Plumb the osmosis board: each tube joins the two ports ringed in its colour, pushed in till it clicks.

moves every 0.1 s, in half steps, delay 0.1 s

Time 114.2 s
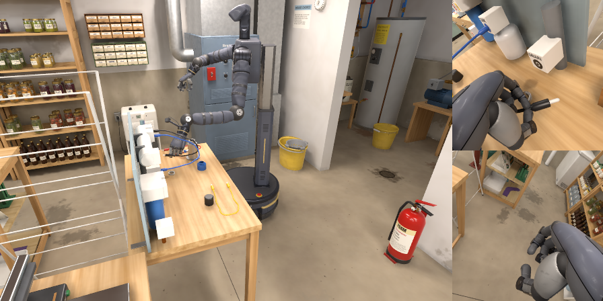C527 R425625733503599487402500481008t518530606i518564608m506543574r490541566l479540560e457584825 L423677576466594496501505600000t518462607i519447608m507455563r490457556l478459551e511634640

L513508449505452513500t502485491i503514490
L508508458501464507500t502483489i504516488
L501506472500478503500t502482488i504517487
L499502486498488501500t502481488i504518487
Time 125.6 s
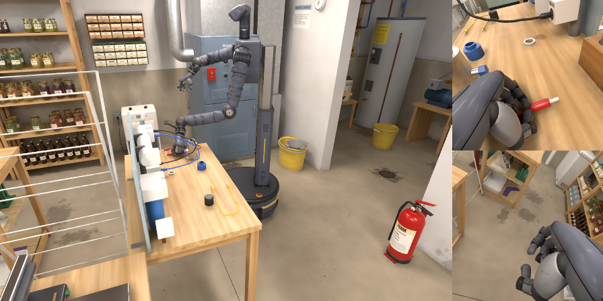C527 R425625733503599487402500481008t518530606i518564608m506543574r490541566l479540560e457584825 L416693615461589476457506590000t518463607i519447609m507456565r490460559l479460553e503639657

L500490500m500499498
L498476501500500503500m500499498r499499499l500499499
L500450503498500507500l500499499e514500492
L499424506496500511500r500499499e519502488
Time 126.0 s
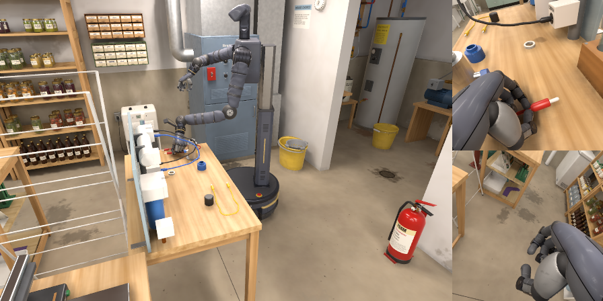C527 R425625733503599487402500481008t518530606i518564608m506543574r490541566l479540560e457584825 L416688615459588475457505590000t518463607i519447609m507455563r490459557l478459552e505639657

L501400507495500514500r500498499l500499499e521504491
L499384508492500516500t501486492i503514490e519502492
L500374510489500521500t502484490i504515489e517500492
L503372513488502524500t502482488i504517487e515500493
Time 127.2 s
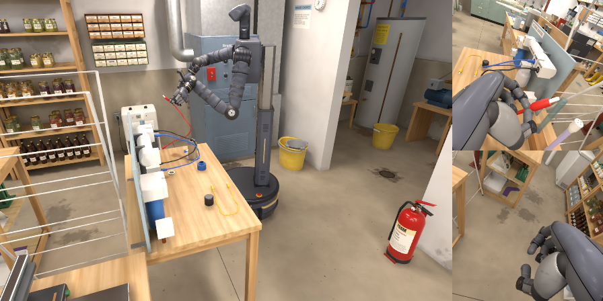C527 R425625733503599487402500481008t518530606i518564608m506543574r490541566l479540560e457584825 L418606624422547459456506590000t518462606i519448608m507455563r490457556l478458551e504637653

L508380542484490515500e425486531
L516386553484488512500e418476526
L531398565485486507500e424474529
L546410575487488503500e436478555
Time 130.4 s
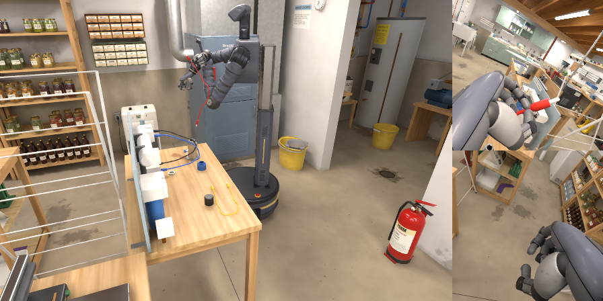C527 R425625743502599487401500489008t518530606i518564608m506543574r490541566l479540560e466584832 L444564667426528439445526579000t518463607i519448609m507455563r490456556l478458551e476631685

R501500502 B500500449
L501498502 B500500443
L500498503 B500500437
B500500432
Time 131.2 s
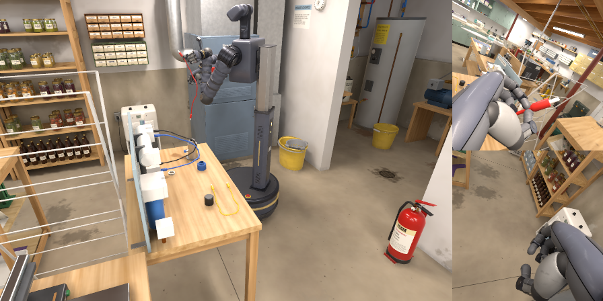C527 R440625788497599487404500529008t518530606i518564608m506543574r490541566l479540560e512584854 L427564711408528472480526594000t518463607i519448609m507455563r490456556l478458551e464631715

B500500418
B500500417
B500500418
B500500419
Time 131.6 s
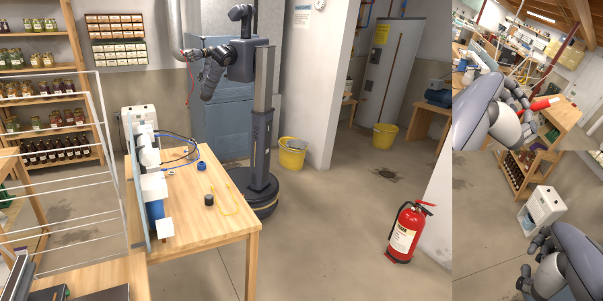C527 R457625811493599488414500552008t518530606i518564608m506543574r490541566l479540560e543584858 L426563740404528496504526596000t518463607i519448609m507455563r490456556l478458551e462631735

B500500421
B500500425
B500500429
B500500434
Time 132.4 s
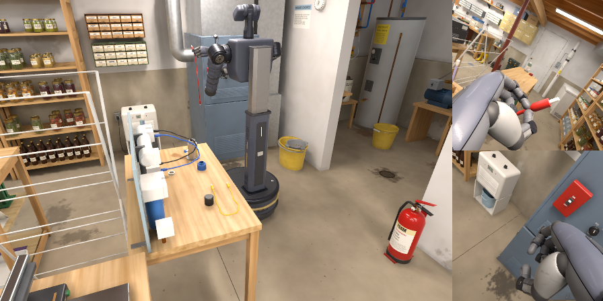C527 R496625838489599492442500581008t518530606i518564608m506543574r490541566l479540560e593584847 L439563785410528534541526587000t518463607i519448609m507455563r490456556l478458551e470631766

L499500498 B500500466
B500500474
R497498500 L498500497 B500500482
R496498498 B500500491
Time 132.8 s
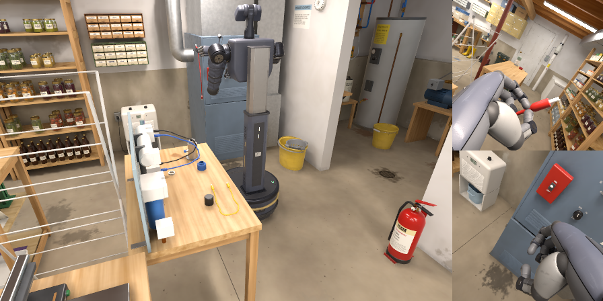C527 R505625842488599493449500586008t518530606i518564608m506543574r490541566l479540560e603584842 L444563793413528542548526583000t518463607i519448609m507455563r490456556l478458551e474631772

B498500498
L499500498 B492500501
B483500501
R502498496 B474500501
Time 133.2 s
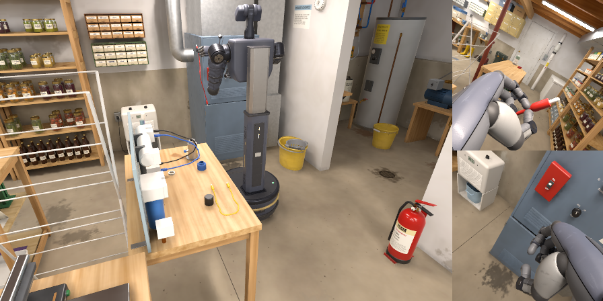C527 R506626839489599492449501586008t518530606i518564608m506543574r490541566l479540560e604584839 L444564791414528542549527583000t518463607i519448609m507455563r490456556l478458551e475631768

B466500502
B458500502
B451500502
B446500502
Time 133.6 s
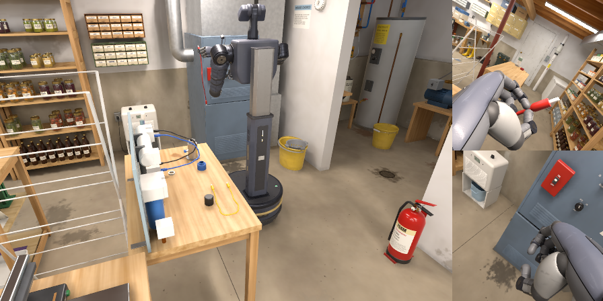C527 R511625822489599492449501586008t518530606i518564608m506543574r490541566l479540560e609584822 L450564773413528541548527583000t518463607i519448609m507455563r490456556l478458551e480631751

B441500502
B436500502
B433500503
B431500503
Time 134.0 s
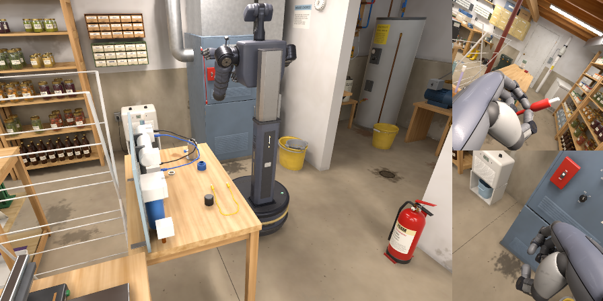C527 R519625795489599493448501585008t518530606i518564608m506543574r490541566l479540560e617584797 L458564746413528541548526584000t518463607i519448609m507455563r490456556l478458551e488631725

B430500503
B430500502
B432500503
B435500503
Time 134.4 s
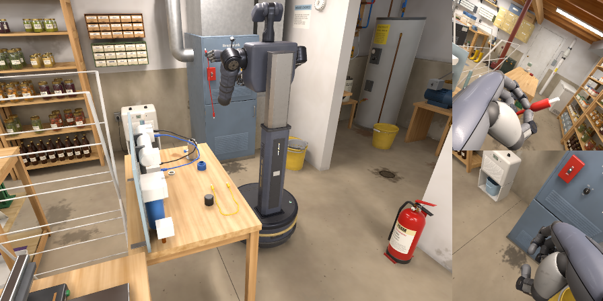C527 R528625766489599493447500585008t518530606i518564608m506543574r490541566l479540560e626584768 L468563716413528540547526584000t518463607i519448609m507455563r490456556l478458551e498631696

B439500502
B443500502
B449500502
B456500502
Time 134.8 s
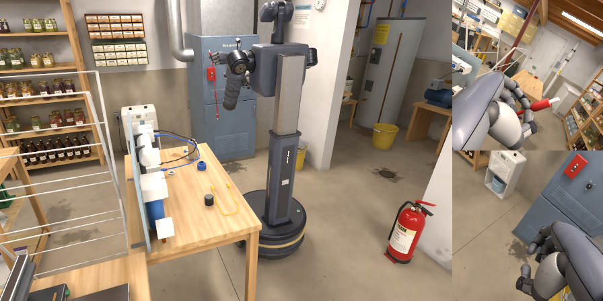C527 R536625742489599493447500585008t518530606i518564608m506543574r490541566l479540560e633584745 L475563692413527540547526584000t518463607i519448609m507455563r490456556l478458551e506631671

B463500501
B471500501
B480500501
B488500500
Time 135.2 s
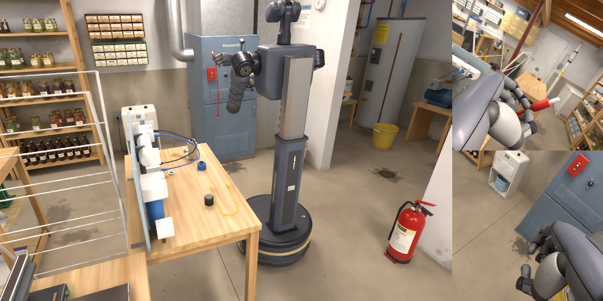C527 R540625729489599493447500585008t518530606i518564608m506543574r490541566l479540560e637584733 L480563679412527540546526585000t518463607i519448609m507455563r490456556l478458551e510631659

B496500501
B500500505
B501500512
B500500520
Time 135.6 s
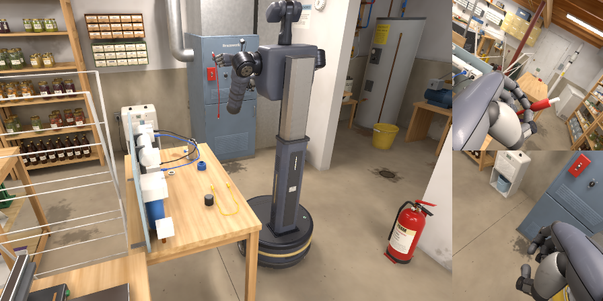C527 R538625728489599492445500584008t518530606i518564608m506543574r490541566l479540560e635584733 L479564677412528538545527585000t518463607i519448609m507455563r490456556l478458551e510631656

B500500527
R499498496 B500500534
L498500497 B500500541
B500500548
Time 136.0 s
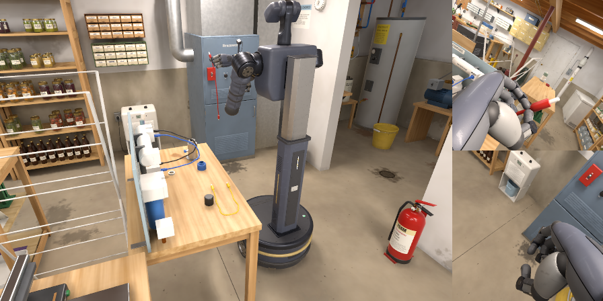C527 R527625723490599491437500578008t518530606i518564608m506543574r490541566l479540560e624584738 L473563666408528529536526589000t518463607i519448609m507455563r490456556l478458551e506631649

R497500500 B500500554
B500500559
B500500564
B500500569
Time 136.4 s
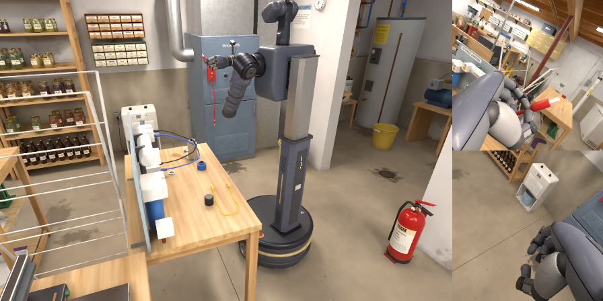C527 R509625712491599489424500565008t518530606i518564608m506543574r490541566l479540560e601584743 L466564646405528512520526594000t518463607i519448609m507455563r490456556l478458551e502631636

B500500573
B500500576
L500500497 B500500579
B500500581
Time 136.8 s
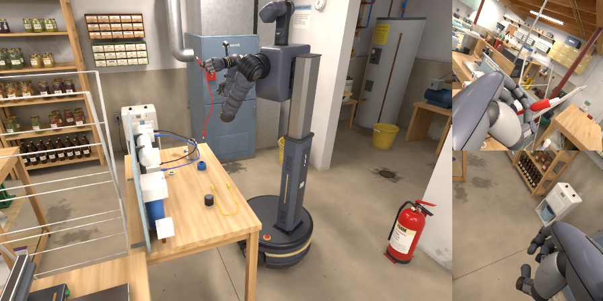C527 R490625693494599488411501546008t518530606i518564608m506543574r490541566l479540560e572584745 L463564620404528490498526596000t518463607i519448609m507455563r490456556l478458551e500631617

R500500497 B500500583
B500500584
B499500584
B499500583
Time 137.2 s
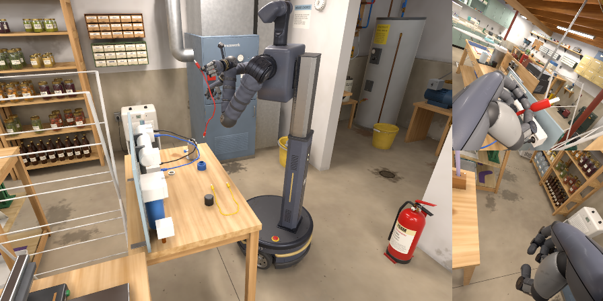C527 R474625668497599487403501523008t518530606i518564608m506543574r490541566l479540560e540584739 L466564590410528466474526593000t518463607i519448609m507455563r490456556l478458551e503631597

B500500582
B500500580
B500500577
B500500574
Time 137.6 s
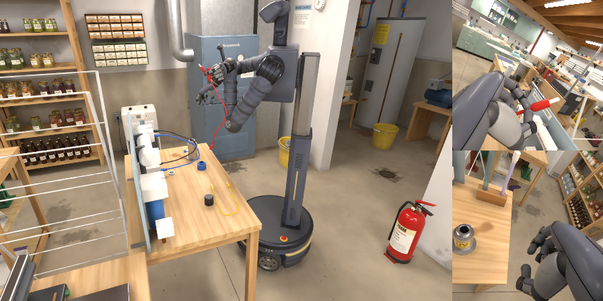C527 R465625641501599487400501498008t518530606i518564608m506543574r490541566l479540560e512584726 L476564563421528446452526584000t518463607i519448609m507455563r490456556l478458551e510631579

B500500571
B500500566
B500500561
R500500503 B500500556
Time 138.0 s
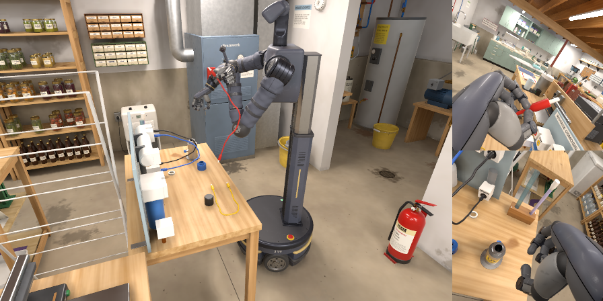C527 R463625617503599487402501478008t518530606i518564608m506543574r490541566l479540560e492584710 L490564543433528431436526572000t518463607i519448609m507455563r490456556l478458551e519631566

R500500503 L500500503 B500500550
B500500543
B500500537
B500500530
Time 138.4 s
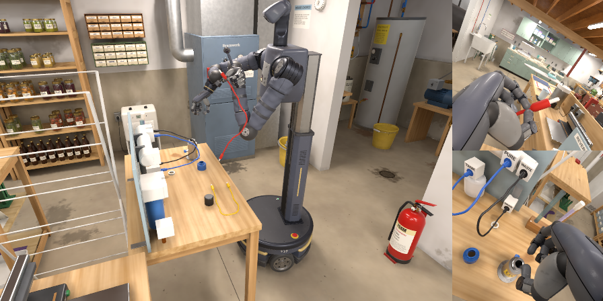C527 R464625601505599488406500465008t518530606i518564608m506543574r490541566l479540560e480584697 L501564532443528422427526563000t518463607i519448609m507455563r490456556l478458551e527631558

B500500523
R500500503 L498498501 B500500516
B500500508
L500500503
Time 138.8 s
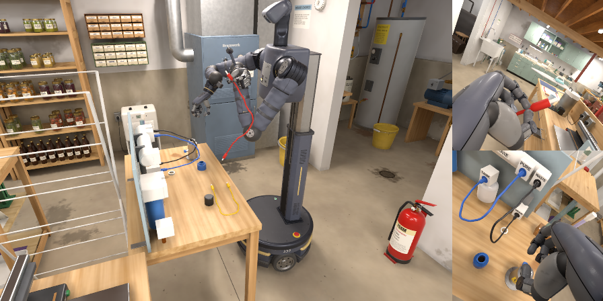C527 R465625595506599488408500460008t518530606i518564608m506543574r490541566l479540560e476584692 L505564528448528419424526559000t518463607i519448609m507455563r490456556l478458551e530631555

hold
hold
hold
hold
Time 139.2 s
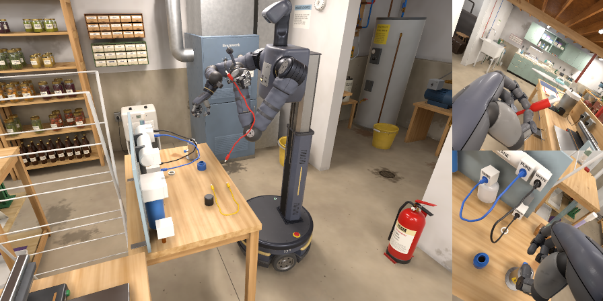C527 R465625595506599488408500460008t518530606i518564608m506543574r490541566l479540560e476584692 L505564528448528419424526559000t518463607i519448609m507455563r490456556l478458551e530631555

hold
hold
hold
hold
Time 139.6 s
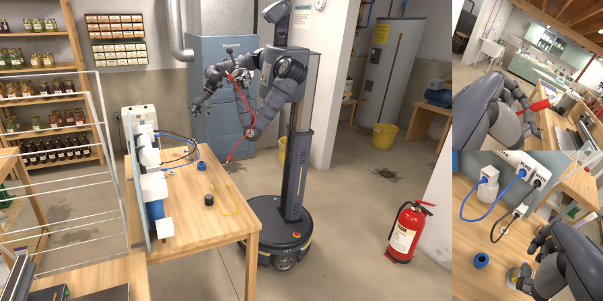C527 R465625595506599488408500460008t518530606i518564608m506543574r490541566l479540560e476584692 L505564528448528419424526559000t518463607i519448609m507455563r490456556l478458551e530631555

hold
hold
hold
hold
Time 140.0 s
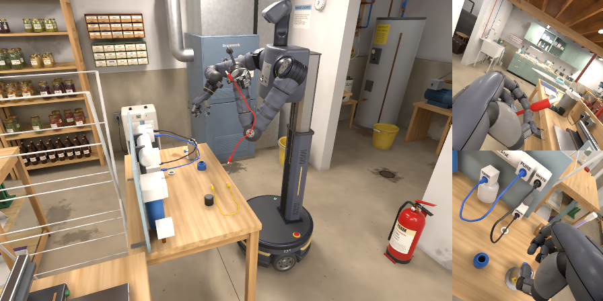C527 R465625595506599488408500460008t518530606i518564608m506543574r490541566l479540560e476584692 L505564528448528419424526559000t518463607i519448609m507455563r490456556l478458551e530631555

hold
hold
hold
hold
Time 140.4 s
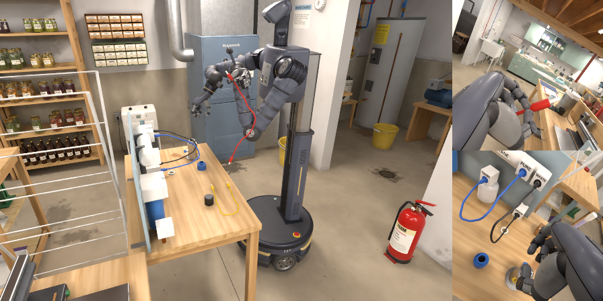C527 R465625595506599488408500460008t518530606i518564608m506543574r490541566l479540560e476584692 L505564528448528419424526559000t518463607i519448609m507455563r490456556l478458551e530631555

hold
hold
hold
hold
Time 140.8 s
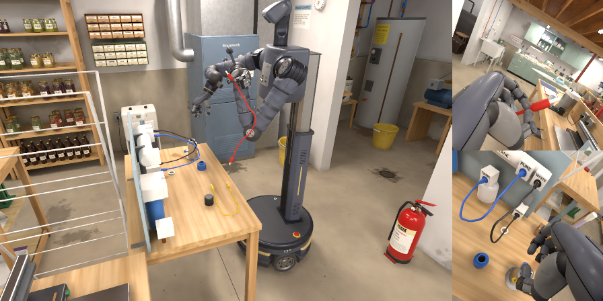C527 R465625595506599488408500460008t518530606i518564608m506543574r490541566l479540560e477584692 L505564528448528419424526559000t518463607i519448609m507455563r490456556l478458551e530631555

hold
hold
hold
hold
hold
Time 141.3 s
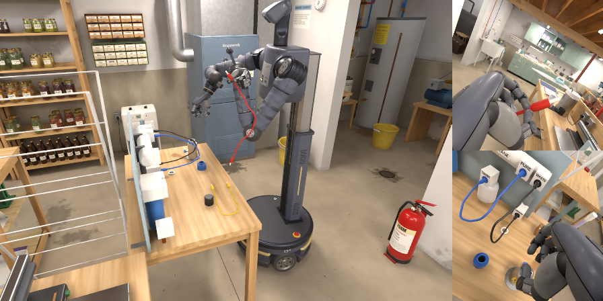C527 R465625595506599488408500460008t518530606i518564608m506543574r490541566l479540560e476584692 L505564528448528419424526559000t518463607i519448609m507455563r490456556l478458551e530631555

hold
L499500496
L495500491
L491500482500498500500e504502502
L488498471e505504503
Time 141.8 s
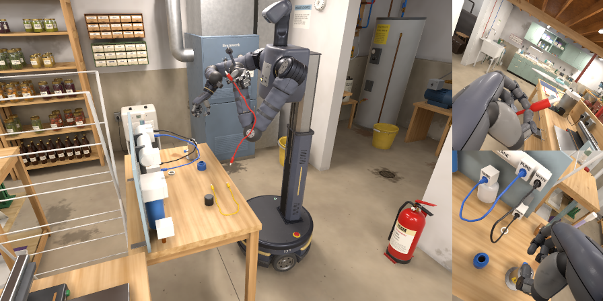C527 R465625595506599488408500460008t518530606i518564608m506543574r490541566l479540560e477584692 L504564526448528419423526558000t518463607i519448609m507455563r490456556l478458551e531631555

L485500461500498500500e507504499
L481500449502498499500
L475502436t501487492i503513491
L472504425503502500500t501485491i503515490
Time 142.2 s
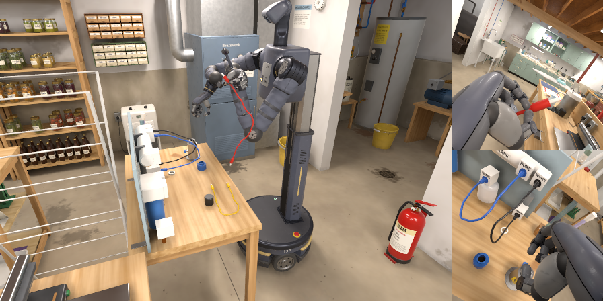C527 R465625596506599488408500460008t518530606i518564608m506543574r490541566l479540560e476584692 L499564515449529419423526558000t518463607i519448609m507455563r490456556l478458551e531631552

L466506415504506502500t502483489i504516488
L464510406507508502500t502481487i504518486
L461514398508512504500t503479485i505520484e515494435
L457520394510516503500t503477484i505522482e523494432
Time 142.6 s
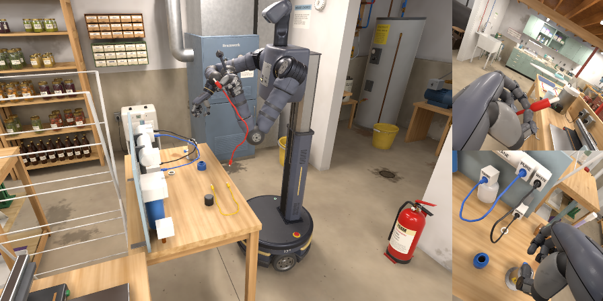C527 R465625596506599488408500460008t518530606i518564608m506543574r490541566l479540560e476584692 L491566495444531423426522563000t518463607i519448609m507455563r490456556l478458551e533630541

L456530392511522504500e527500451
L458540398514526505500e531506471
L463552410514528505500e531512488
L467564419514528505500e539514492
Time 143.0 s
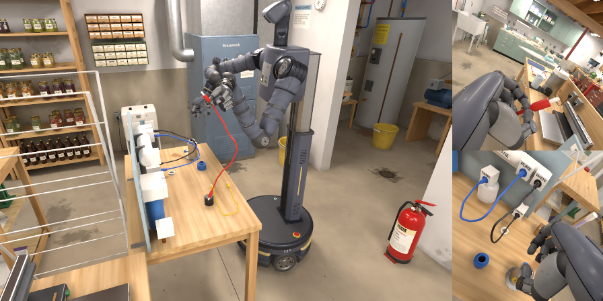C527 R465625595506599488408500460008t518530606i518564608m506543574r490541566l479540560e477584692 L481575473431536437438514577000t518462607i519448608m507455563r490456556l478458551e539631533

L473576430517528502500e547516489
L479586440518528501500e551516488
L485596451519526498500e557516491
L491604459519524495500e556514494
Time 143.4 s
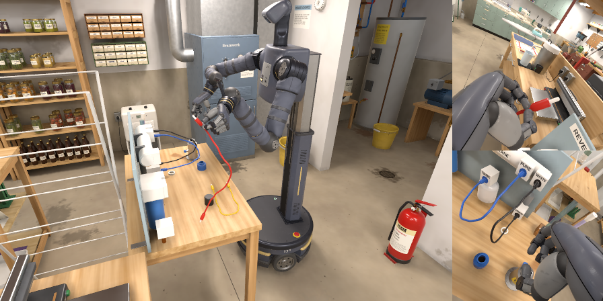C527 R465625595506599488408500460008t518530606i518564608m506543574r490541566l479540560e477584692 L476593461420542458454503589000t518462607i519448608m507455563r490456556l478458551e550634531

L498612471519522492500e557514498
L505620481521518488500e554514501
L511624489522514483500e548510503
L515626493524512479500e538506503
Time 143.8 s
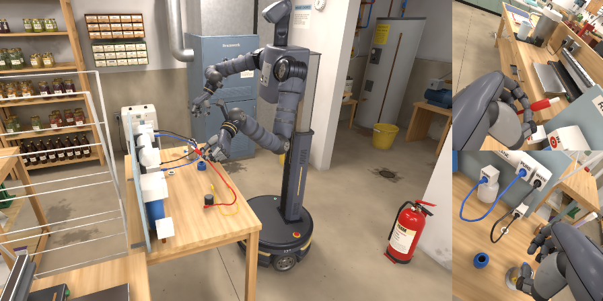C527 R465625595506599488408500460008t518530606i518564608m506543574r490541566l479540560e477584692 L476619456419554477467491594000t518462607i519448608m507455563r490456556l478458551e561637531

L516626495526510475500e525502496
L513624495529508472500e511498489
L504622492529506469500e494492482
L494620489529504469500e476486476
